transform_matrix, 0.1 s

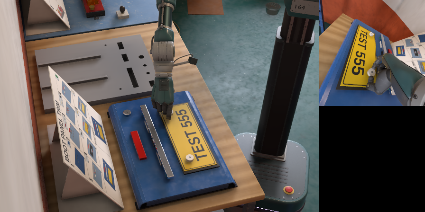R 380 -395 46, 2 7 -100, 98 20 3, 11, tips 16 29 107, 18 65 109, 7 45 62, -10 43 56, -22 42 51. Base. Camera 1623 -111 1271, -71 -18 -68, -26 97 1
matrix: -0.205 0.979 0.015 0.380 0.977 0.204 0.067 -0.395 0.062 0.029 -0.998 0.046; gripper: 0.011; thumb: 0.016 0.029 0.107; index: 0.018 0.065 0.109; middle: 0.007 0.045 0.062; ring: -0.010 0.043 0.056; little: -0.022 0.042 0.051
base: 0.000 0.000 0.000

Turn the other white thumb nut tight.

matrix: -0.346 0.938 0.000 0.378 0.936 0.345 0.062 -0.396 0.058 0.021 -0.998 0.045; gripper: 0.014; thumb: 0.015 0.026 0.107; index: 0.018 0.067 0.109
base: 0.000 0.000 -0.001
